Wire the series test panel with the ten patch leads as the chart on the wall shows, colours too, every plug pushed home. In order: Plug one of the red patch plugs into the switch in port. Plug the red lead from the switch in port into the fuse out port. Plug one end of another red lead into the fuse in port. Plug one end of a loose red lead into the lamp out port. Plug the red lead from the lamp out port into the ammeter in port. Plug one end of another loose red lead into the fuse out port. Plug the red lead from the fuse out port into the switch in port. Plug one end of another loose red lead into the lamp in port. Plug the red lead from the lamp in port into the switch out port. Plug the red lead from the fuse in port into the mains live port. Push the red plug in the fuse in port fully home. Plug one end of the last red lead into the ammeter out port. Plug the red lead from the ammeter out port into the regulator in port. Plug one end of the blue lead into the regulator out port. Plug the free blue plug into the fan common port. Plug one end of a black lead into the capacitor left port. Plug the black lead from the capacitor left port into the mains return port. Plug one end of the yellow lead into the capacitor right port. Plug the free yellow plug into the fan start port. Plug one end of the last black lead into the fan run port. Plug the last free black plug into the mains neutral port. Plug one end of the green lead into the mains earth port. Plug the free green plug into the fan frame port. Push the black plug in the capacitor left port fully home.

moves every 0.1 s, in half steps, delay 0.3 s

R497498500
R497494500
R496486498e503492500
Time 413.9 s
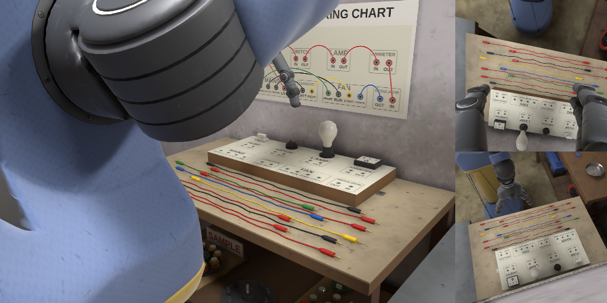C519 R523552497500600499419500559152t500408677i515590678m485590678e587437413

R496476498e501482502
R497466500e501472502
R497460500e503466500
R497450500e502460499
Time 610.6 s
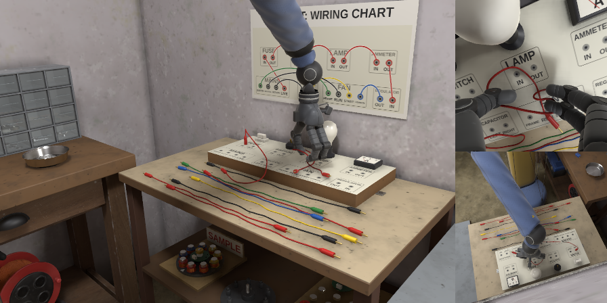C519 R561611546500600500537500407048t500464659i515534660m485534660e511473460

hold
hold
hold
hold
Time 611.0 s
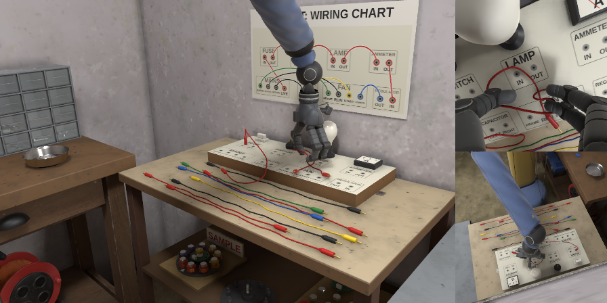C519 R561611546500600500537500407048t500464659i515534660m485534660e511473460

hold
hold
hold
hold
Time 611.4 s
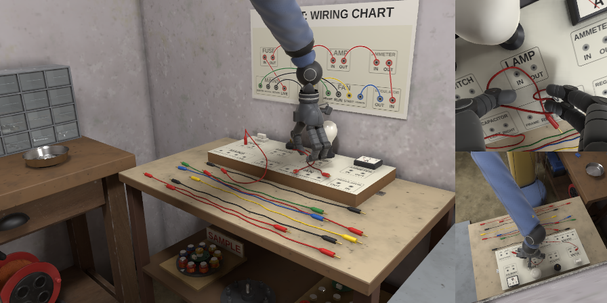C519 R561611546500600500537500407048t500464659i515534660m485534660e511473460

hold
hold
hold
hold
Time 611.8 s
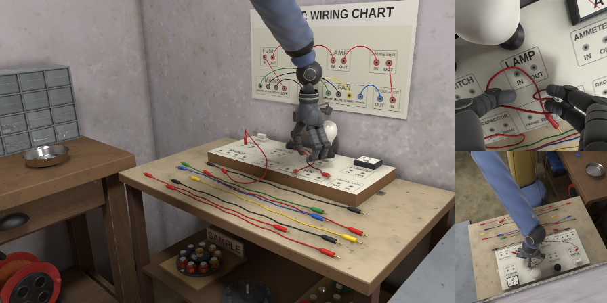C519 R561611546500600500537500407048t500464659i515534660m485534660e511473460

hold
hold
hold
R495496494
R491498489
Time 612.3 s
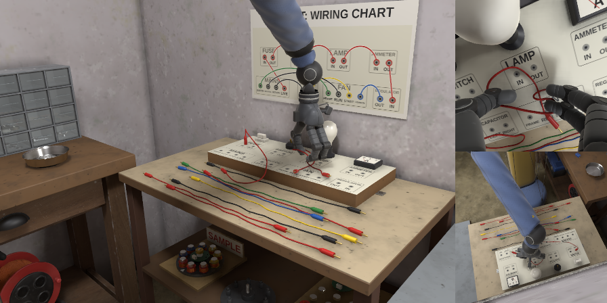C519 R561611546500600500537500407048t500464659i515534660m485534660e511473460

R487498485
R487498482
R486498480
R485498479
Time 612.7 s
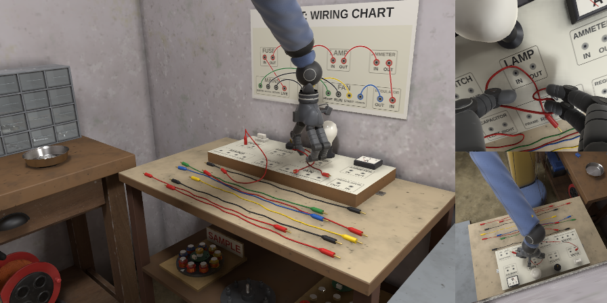C519 R560611545500600500537500407048t500464659i515534660m485534660e513472457

R483498480
R486496480
R485496482
R486498483
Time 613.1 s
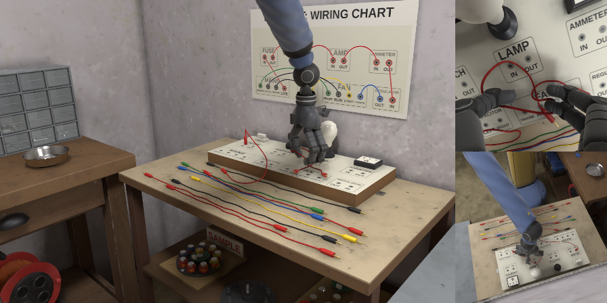C519 R557612540500600500537500407048t500464659i515534660m485534660e517470451

R490498488
R492498491
hold
hold
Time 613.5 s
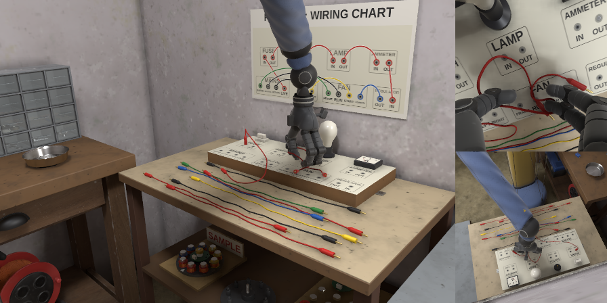C519 R555612537500600500537500407048t500464659i515534660m485534660e519469447

hold
R495496497500496500500
R493498495500492500500
R492498491500486500500
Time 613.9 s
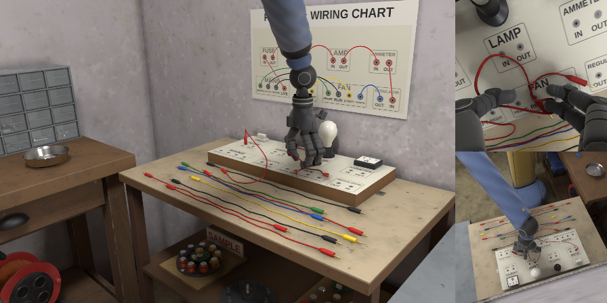C519 R554612536500600500537500407048t500464659i515534660m485534660e519469447

R491498489500482500500
R491498489500480500500
R491498489500478500500
R491498489500478500500
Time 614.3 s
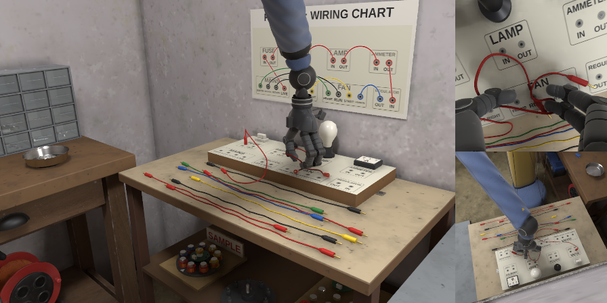C519 R554612535500600500544500410048t500464659i515534660m485534660e520468446

R489498491500480500500e500512497
R489498491500480500500e502518496
R492498491500482500500e500516497
R495498494500488500500e497514500
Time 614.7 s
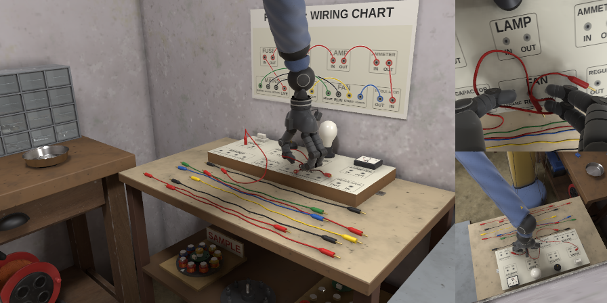C519 R552613532500600500558500419048t500464659i515534660m485534660e521467444

R493498495500492500500e497510505
hold
hold
hold
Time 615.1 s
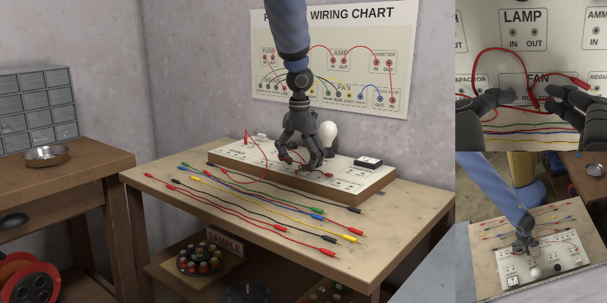C519 R551613531500600500568500426048t500464659i515534660m485534660e522467442

hold
hold
hold
hold
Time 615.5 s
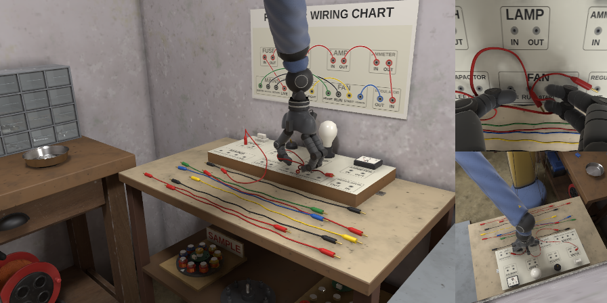C519 R551613531500600500568500427048t500464659i515534660m485534660e522467442

hold
hold
hold
hold
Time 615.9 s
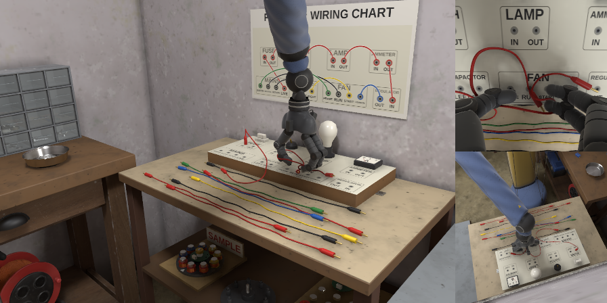C519 R551613531500600500568500427048t500464659i515534660m485534660e522467442

R497498497493496501500
R496500495485492504500
R496502495481492505500
R496504495478490505500
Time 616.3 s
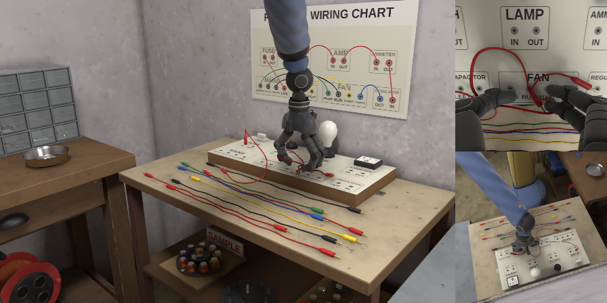C519 R551613531499600498569499428048t500464659i515534660m485534660e521467444

R495504494478490505500
R496504495483494504500t500504500i500496500m500496500
R496504495488496502500i500497499m500497499
R497504497t500510497i500492497m500492497
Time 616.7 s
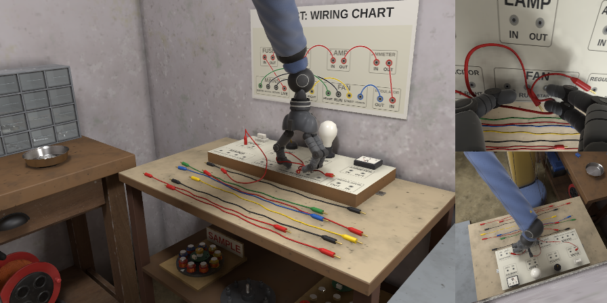C519 R551615529496599485574493433048t500464659i515534660m485534660e515470454

R496504498t500517493i500485495m500486495
R496504495t500517492i500485495m500485495
R497502497t500512495i500488497
R496500498t500505500i500494500m500494500
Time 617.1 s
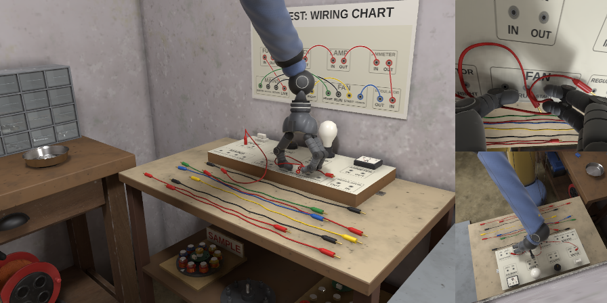C519 R551616529494597478576490435031t500473656i515527658m485527658e508474464

Rt500500504i500499502m500498502
Rt500497504i500501503m500500503
Rt500498504i500501503
Rt500500501i500499501m500498501
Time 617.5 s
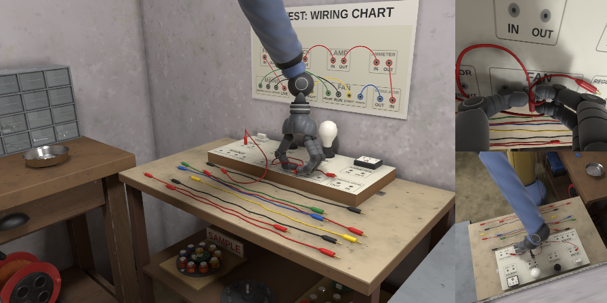C519 R550617529494597478576490435009t500484652i515515655m485517655e508475464

Rt500503500i500498500m500497500
Rt500504499i500497500m500496500
Rt500504499i500496500
Rt500502500
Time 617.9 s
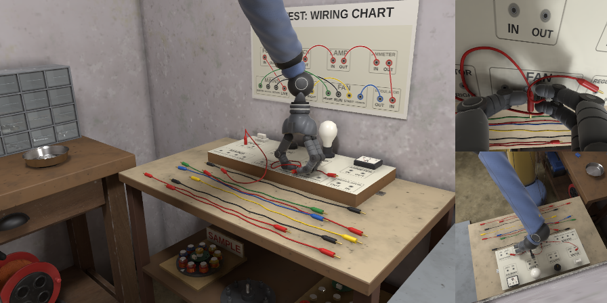C519 R551617529495597478576490435010t500483656i515516658m485516658e508475464

Rm500498500
Rt500502500m500497500
Rt500503500i500498501
Rt500504499i500498500m500496499
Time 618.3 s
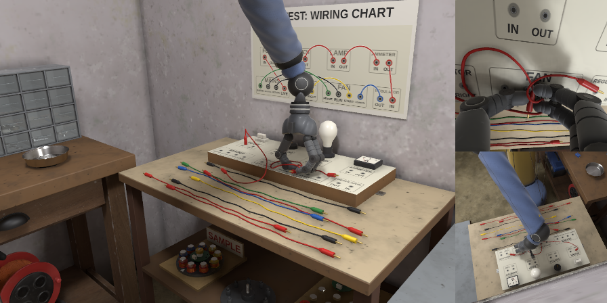C519 R551617529495597478576490435005t500486656i515512657m485514658e508475464

Rt500504499i500497500m500496499
Rt500505497i500496499m500495498
Rt500506497m500494498
Ri500496499
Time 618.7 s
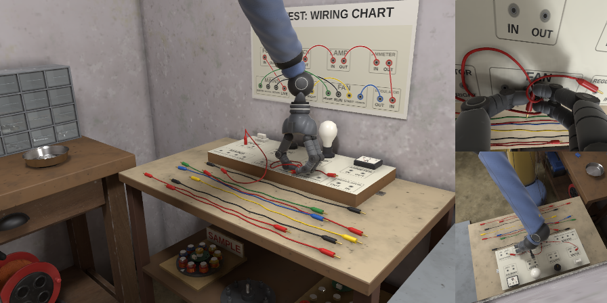C519 R551617529495597478576490435003t500487657i515511658m485513659e508475464

Rt500507497i500496499m500494498
Rt500508496i500495498m500493497
R496496498m500492497
R496490498t500509495i500494498
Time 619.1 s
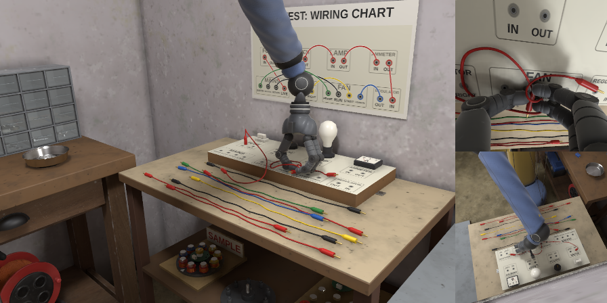C519 R551617529495597478576490435002t500487657i515510658m485513659e508475464

R497482497m500491497
R497476497t500510494i500493497m500490495
R496474498t500511493
R497474500t500512493i500493497m500489495
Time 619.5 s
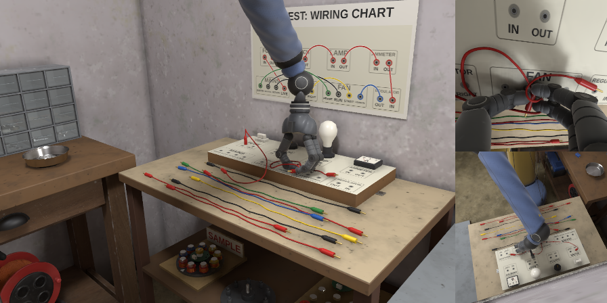C519 R551616529495597478576490435001t500487658i515509658m485512660e508473464

R497478500
Rt500513492i500493496m500488494
hold
Rt500514491i500492496m500486493
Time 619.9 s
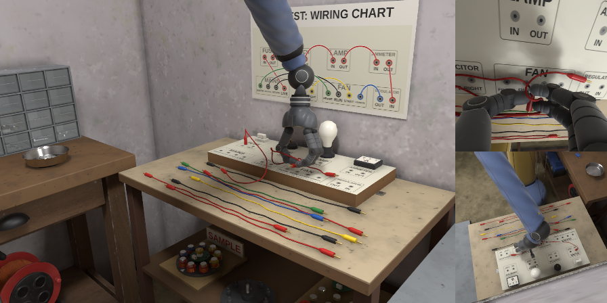C519 R551611529495597478576490435000t500488659i515507658m485513660e510470463

hold
Rt500515490m500484492
Ri500496498
hold
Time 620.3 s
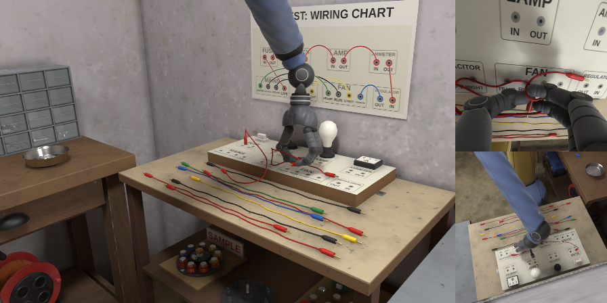C519 R551611529495597478576490435000t500489659i515502656m485513661e510470463

R496496498t500516489i500495497m500482491
R496494498502500499500
R497484500
R503472500504500499500t500517488i500494497m500481490
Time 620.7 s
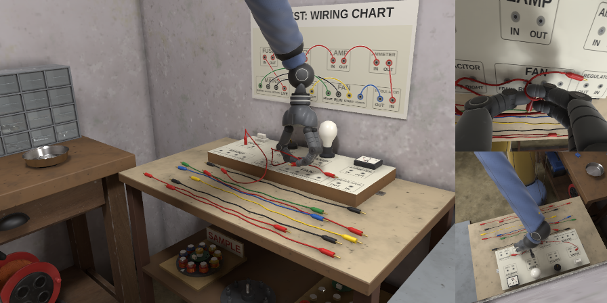C519 R551611529495597478576490435000t500490659i515501656m485513661e510470463

R515464508512498498500
R524464513521500500500
R527476517531506506500
R528486518537512510500
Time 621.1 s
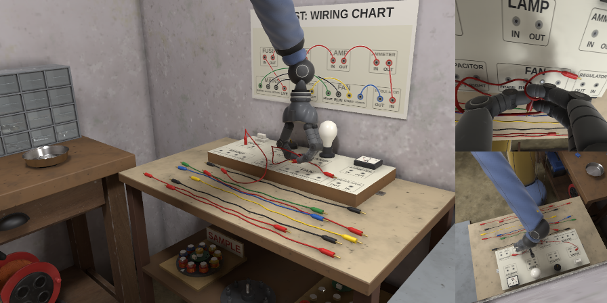C519 R553606530496598483576492435000t500490659i515501656m485514661e513465458

R526490515540516508500
R518492516541516502500
R514490517540516495500
R511488517538516486500
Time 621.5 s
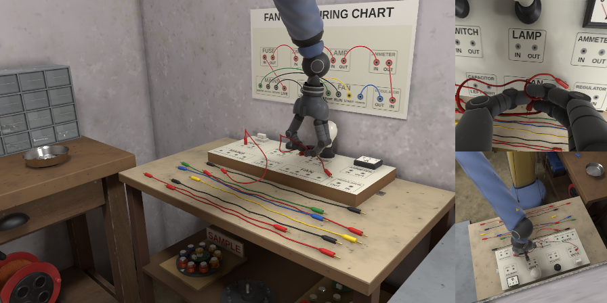C519 R559603535491599508571512430000t500490659i515501657m485514661e523464439

R510486515536514478500
R507488512532514473500
R505490512530512470500
R505490512527510467500
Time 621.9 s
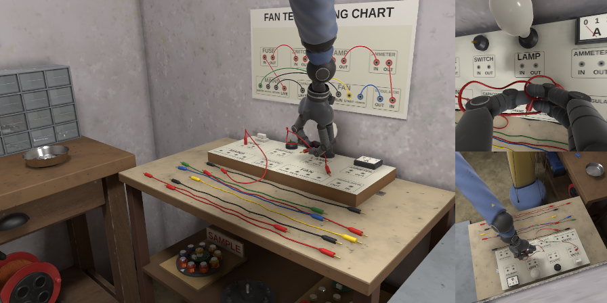C519 R563601539503594535565525428000t500490659i515501657m485513661e531467417

R505490512523508465500
R505492512522508464500
R503494513520508462500
R503494510519508460500
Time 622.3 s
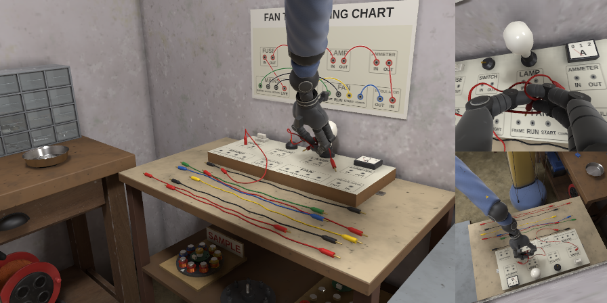C519 R565599543527582550565523428000t500491659i515501657m485513661e533470405

R505496509518508462500
R505496509516508460500
R504498507513506460500
R502500509513506460500e486530548
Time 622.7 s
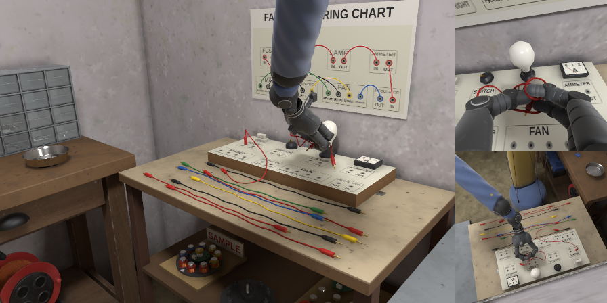C519 R568598546551564558566514427000t500491659i515501657m485513661e532476404

R503500510513508460500e482530565
R502502509510508463500
R502506509510508463500
R504506507510508463500
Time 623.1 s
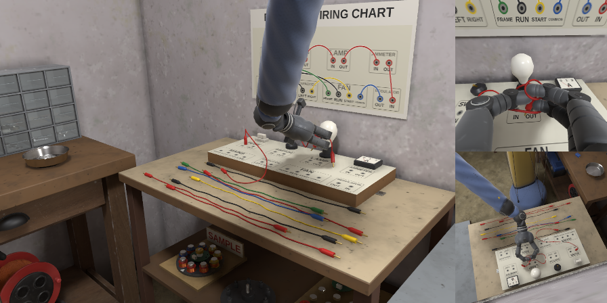C519 R570597548569541560565502424000t500491659i515501657m485513661e530481413

R502510506509506467500
R502510506507506474500
R500508506505506481500
R497506503504504486500
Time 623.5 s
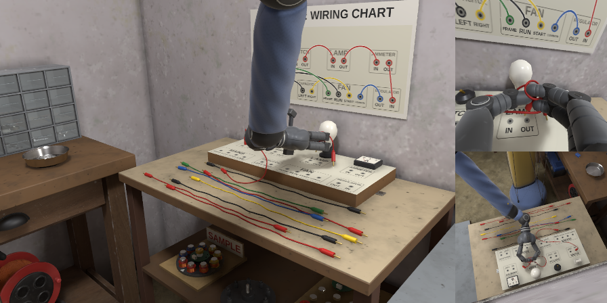C519 R571598550578522558561492421000t500491659i515501657m485513661e526485426

R497506500
R497504500502500496500
R497500500
hold
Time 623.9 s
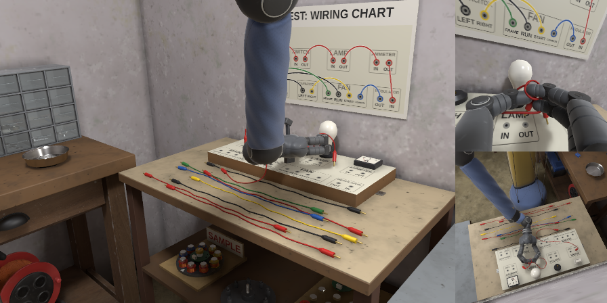C519 R572601550582510557558487419000t500491659i515501657m485513661e519491438

hold
hold
hold
R496500498497504497500
R496504498493506495500
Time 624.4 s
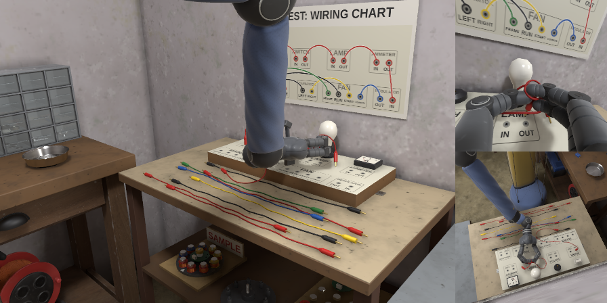C519 R572602551582509557558487419000t500491659i515501657m485513661e518492440

R497504500493506495500
R499504498493506495500
R497506500493506495500
R497504500493506495500
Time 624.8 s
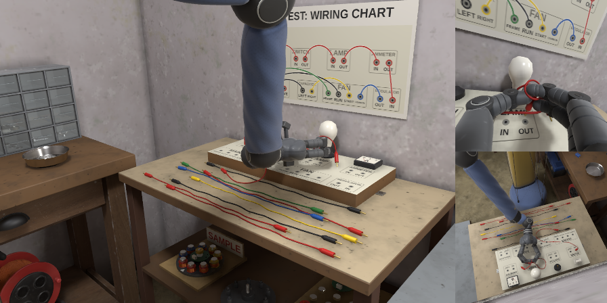C519 R572603550584508554554483418000t500491659i515501657m485513661e517493441

R496502498
hold
hold
Ri500493496m500480490
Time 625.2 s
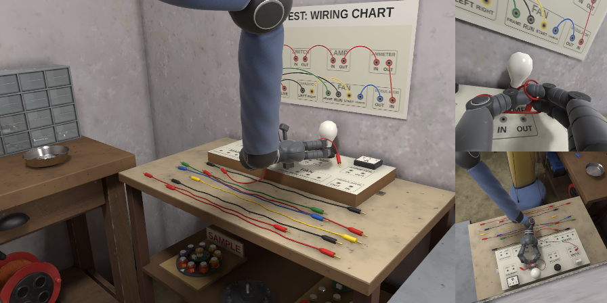C519 R573605550586508550551478417000t500491659i515501657m485514661e516495442

hold
hold
hold
R493496501496500498500
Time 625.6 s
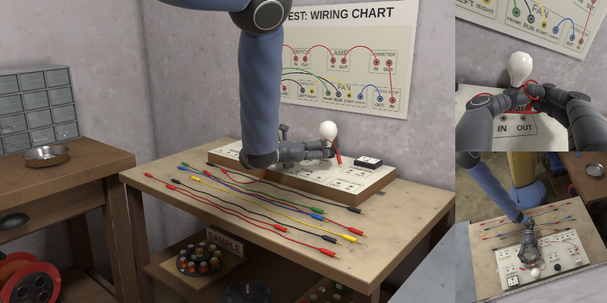C519 R572605550586508550551478417000t500491659i515500657m485513661e516495442

R490498503493500495500
R491502502
R496504501
R500502500
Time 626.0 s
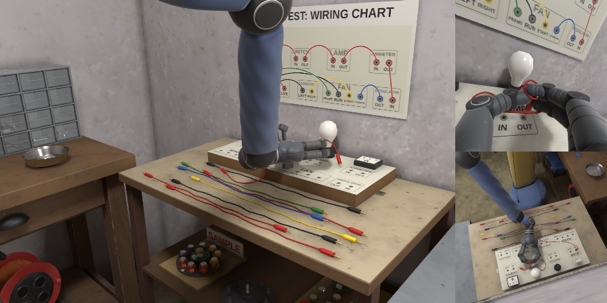C519 R572605550586508550550475417000t500491659i515500657m485513661e516495442

R503500500
R503500500
R503500500
R500500500
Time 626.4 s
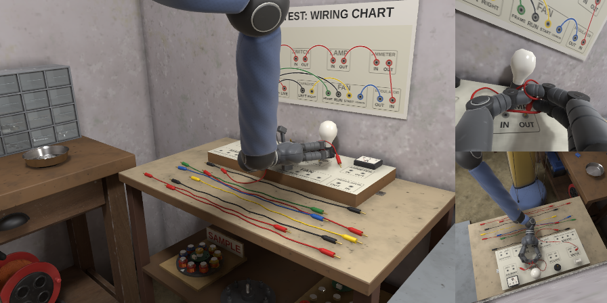C519 R572606551586508550550474417000t500491659i515500657m485513661e515497443

R497500500
R494500500
R496500498
hold
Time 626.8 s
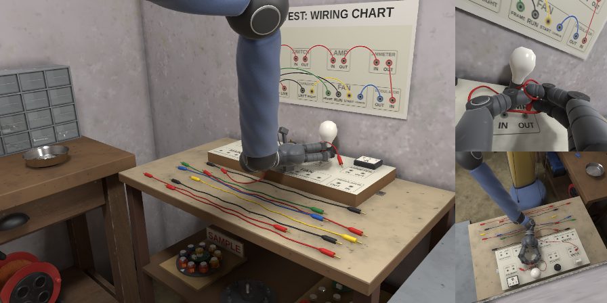C519 R573607551586508550550474417000t500491659i515500657m485513661e515498443

hold
hold
hold
R493498501498500501500
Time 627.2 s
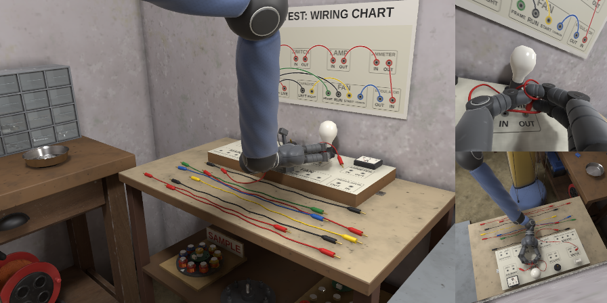C519 R573608551586508550550474417000t500491659i515500657m485513662e515498443

R490498501497500503500
R489498499497502503500
R489498499497502503500
R492500499
R494502500t500518487i500493495m500479489
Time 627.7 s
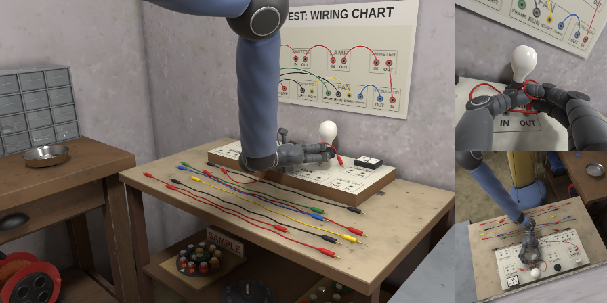C519 R572608551586510550550474418000t500491659i515500657m485513662e515498442

R494506500
R494506500
R496504498
R497500500
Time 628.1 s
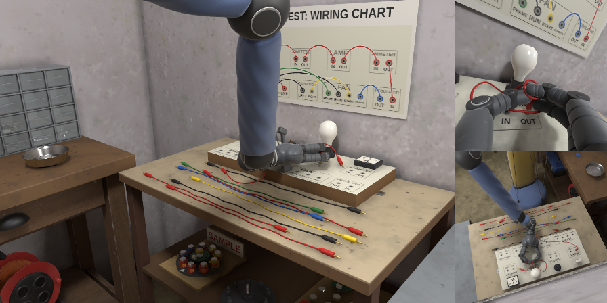C519 R572609551587511549550473418000t500491660i515500657m485514662e515498442

hold
hold
R496500498501500504500
R497502500501500507500
